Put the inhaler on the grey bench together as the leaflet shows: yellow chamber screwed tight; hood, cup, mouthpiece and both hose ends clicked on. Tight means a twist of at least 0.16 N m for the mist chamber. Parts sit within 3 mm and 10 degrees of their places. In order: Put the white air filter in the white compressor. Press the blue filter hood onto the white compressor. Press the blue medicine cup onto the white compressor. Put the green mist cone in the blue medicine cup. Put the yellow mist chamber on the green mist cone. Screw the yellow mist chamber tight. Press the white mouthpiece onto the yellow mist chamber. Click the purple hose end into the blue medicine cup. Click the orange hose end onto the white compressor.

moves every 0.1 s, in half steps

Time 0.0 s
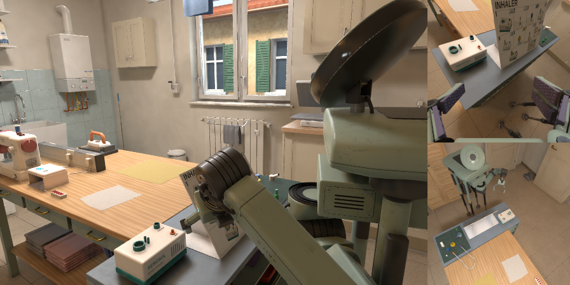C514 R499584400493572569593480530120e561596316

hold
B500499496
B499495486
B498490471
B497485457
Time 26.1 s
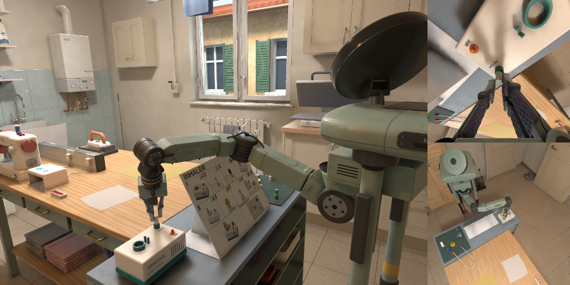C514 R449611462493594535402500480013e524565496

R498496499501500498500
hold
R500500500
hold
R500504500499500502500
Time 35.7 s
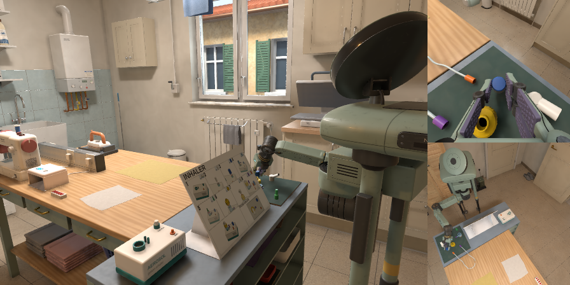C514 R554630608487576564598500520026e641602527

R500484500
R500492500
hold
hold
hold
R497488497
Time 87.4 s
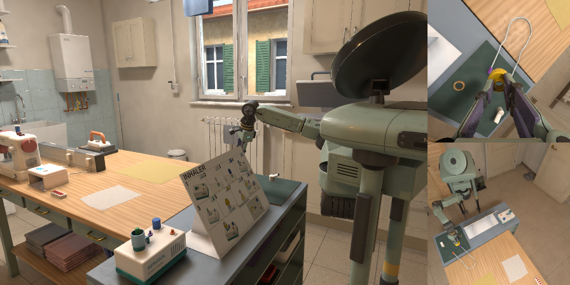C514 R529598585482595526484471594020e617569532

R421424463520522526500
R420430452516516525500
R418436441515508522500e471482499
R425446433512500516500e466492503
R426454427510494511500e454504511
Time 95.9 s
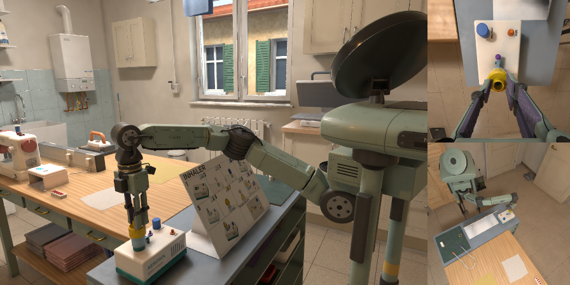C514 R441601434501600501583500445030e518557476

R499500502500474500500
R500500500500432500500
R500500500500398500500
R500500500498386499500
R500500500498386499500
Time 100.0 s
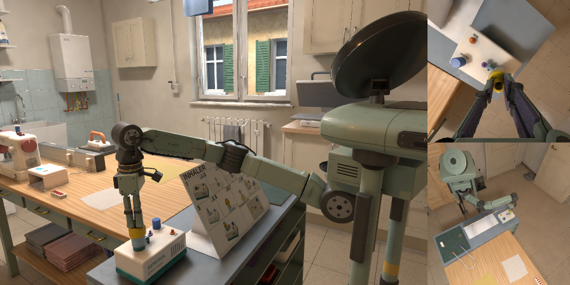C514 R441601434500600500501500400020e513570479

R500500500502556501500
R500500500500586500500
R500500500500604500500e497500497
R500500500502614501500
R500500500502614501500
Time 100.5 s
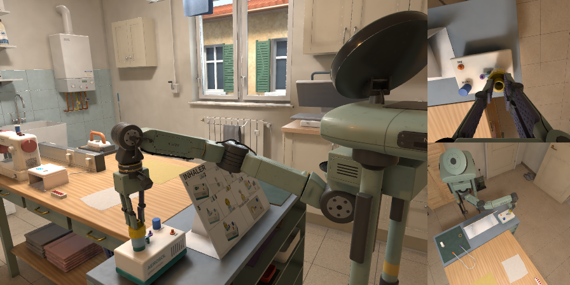C514 R441601434500600500426500433020e514570479

R500500500500614500500
R500500500500614500500
R500500500500612500500
R500500500502616501500
R500500500502616501500
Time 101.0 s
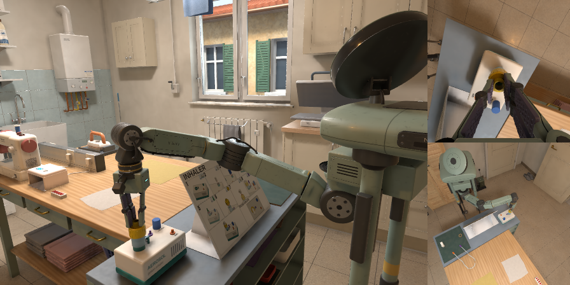C514 R441601434500600501404500528020e514568479

R499500502500614500500
R501500502500616500500
R501500502502616501500
R502500501502614501500
R502500501500614500500
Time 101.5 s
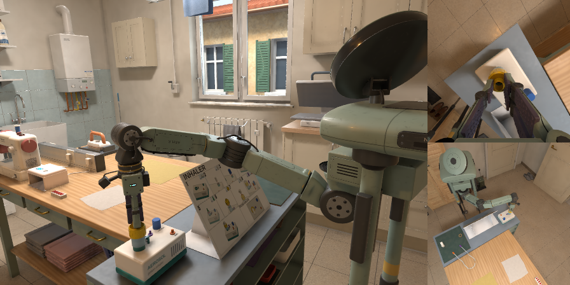C514 R441601434500600500475500597020e515565479

R502500501500616500500
R502500501502610499500
R502500501502586499500
R502500501502560501500
R502500501500546500500
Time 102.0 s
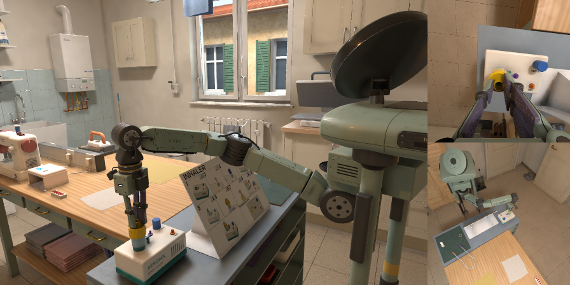C514 R441601434500600500549500587020e516563478

R502500501501544498500
R502500501501544498500
R502500501501544498500
R502500501500542500500
R502500501502544501500
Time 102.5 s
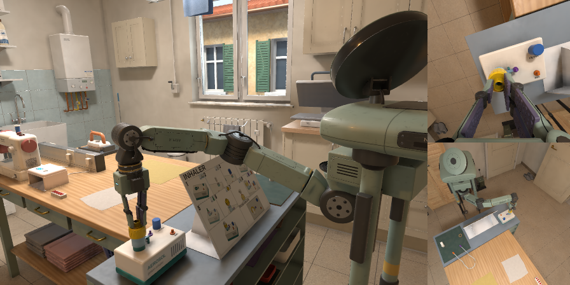C514 R441601434500600500579500562020e517562478

R502500501501544498500
R502500501501544498500
R502500501501542498500
R502500501500542500500
R502500501500542500500
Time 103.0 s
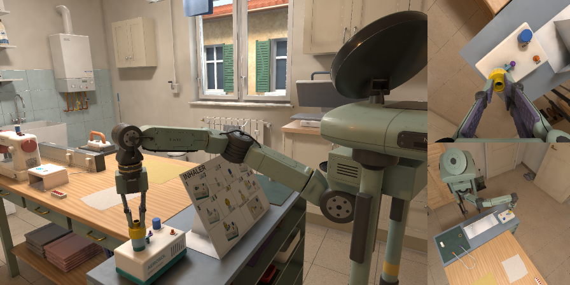C514 R441601434500600500596500527020e517560478

R502500501501544498500
R502500499501544498500
R502500499501544498500
R502500501500534500500
R500500500500486500500
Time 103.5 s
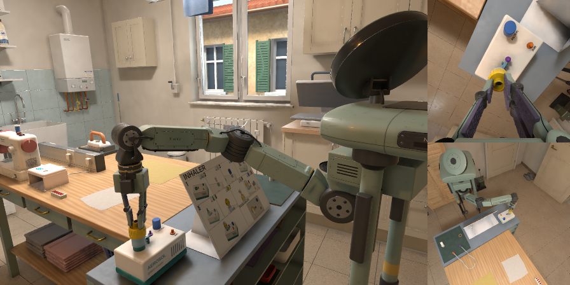C514 R441601434500600500600500495020e518559478

hold
hold
hold
hold
R500500500500498500512
hold
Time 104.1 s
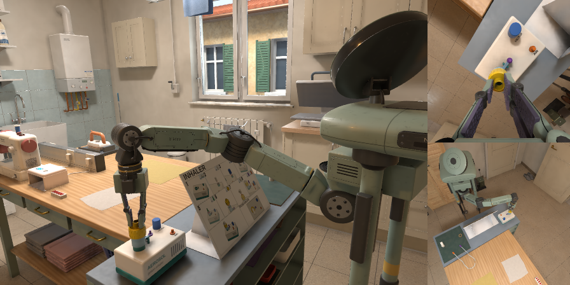C514 R441601434500600500600500506022e517560478

hold
hold
hold
hold
R500494500
R500482500
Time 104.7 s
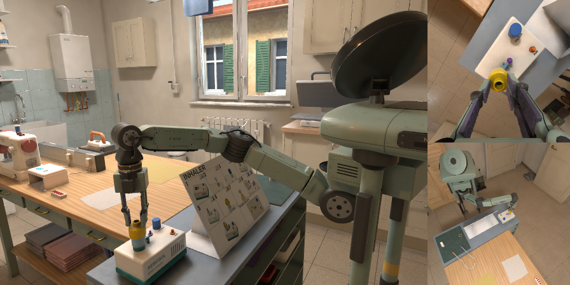C514 R441601434500600500600500506032e517560477

R501466511501494504512
R504450532503482513500
R508442558506470524500e539482564
R512440580512458532500e548500593
R513442594517452538500e556502602
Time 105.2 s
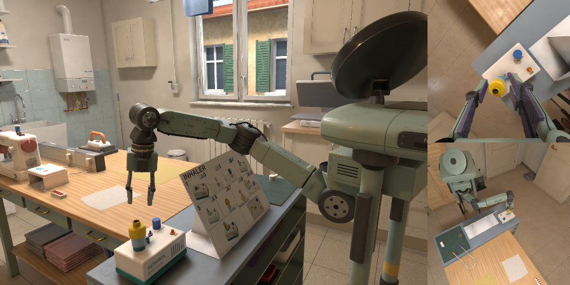C514 R442589444485599503596514526044e524556488

R513442601521448539500e567512607
R517448600522454535500e568514594
R521456603525460529500e573512585
R531462603527468524500e567522575
R539470603526476517500e565528569
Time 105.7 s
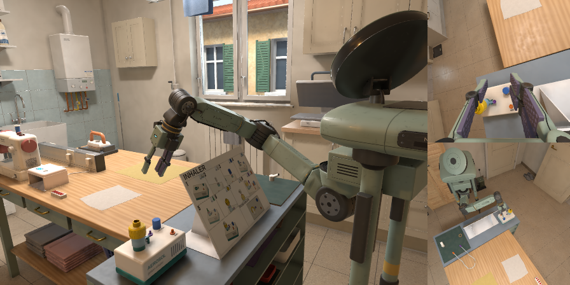C514 R448576471454588511570529565044e542559513

R545478603524484510500e569520559
R550482600521490506500
R555486599520494503500
R557488600518496501500
R558492596516500500500
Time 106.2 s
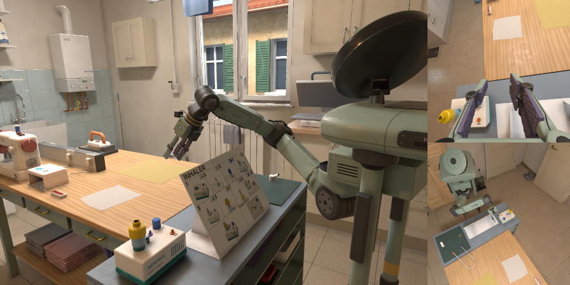C514 R462571500446581523561519577044e562563526

R561496597515502498500
R565498598516504496500
R565498598514506495500e567514522
R566500596514510493500
R566502594514510493500e572498509
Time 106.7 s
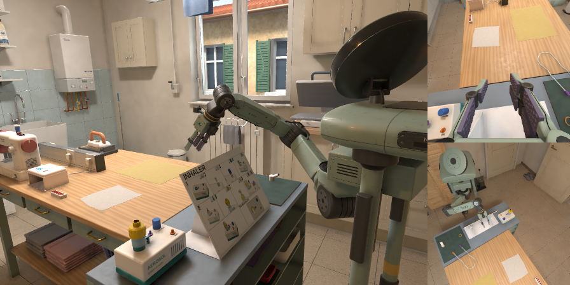C514 R479570525450579536566507575044e581566533

R569504592514510493500e575494505
R570504595512512495500e573500505
R567504590510512494500e563508504
R571508593512512495500
R572510589512510495500
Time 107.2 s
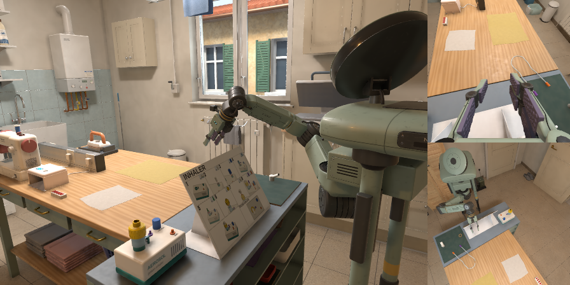C514 R497572549458576549573496569044e599567534

R574512590510508494500
R574516588509508496500
R575518586509508496500
R576522582507506496500
R578526580507504498500
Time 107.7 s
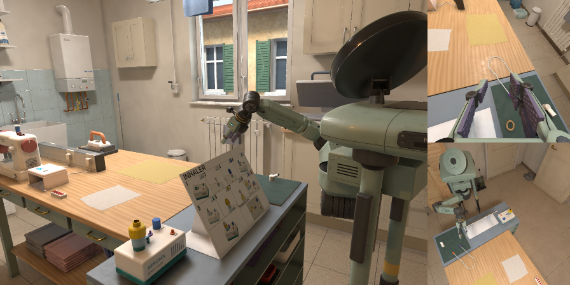C514 R516576571464574557576489564044e617573533

R577530578505500497500
R580534575e560552491
R579538568502498499500e559556489
R582546565502496501500e562558483
R581552561500492500500
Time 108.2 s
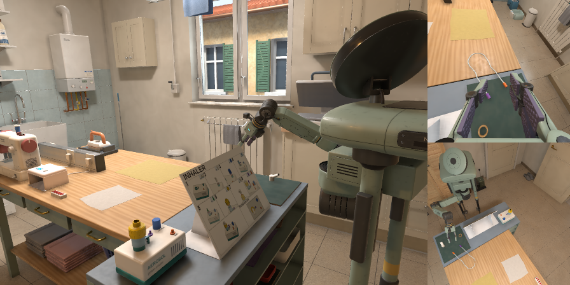C514 R535585588463573558575486565044e633586530

R581560552496488501500
R579564546493486502500
R582570540491484504500
R580572535491482504500
R576574532493482504500
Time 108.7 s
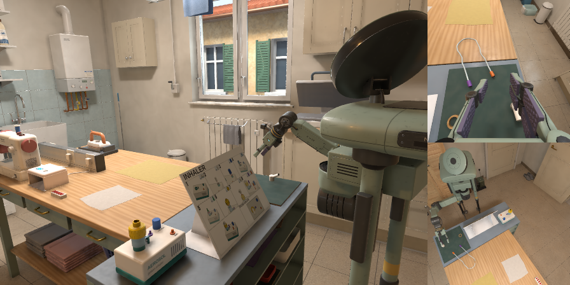C514 R558604601453575546564493576044e646602524

R576576532493484504500
R571572529493484504500
R558564523495486505500
R545556518495490503500
R530544512498494501500
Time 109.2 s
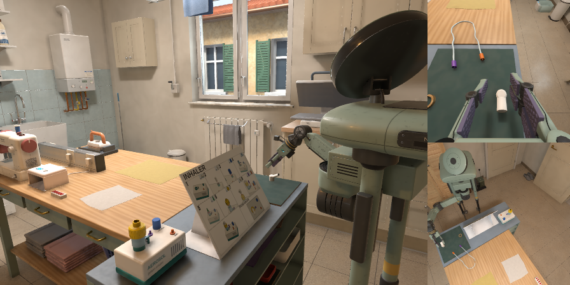C514 R573621607445576536555500584044e651615518

R517528506
R505518503500498500500
hold
hold
hold
R505508495498502499500
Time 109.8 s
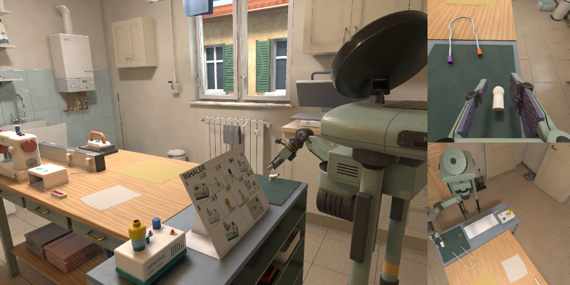C514 R574624608445575535554500584044e651617517

R511516490
R510528492
R505536497
R500542500
R500540500
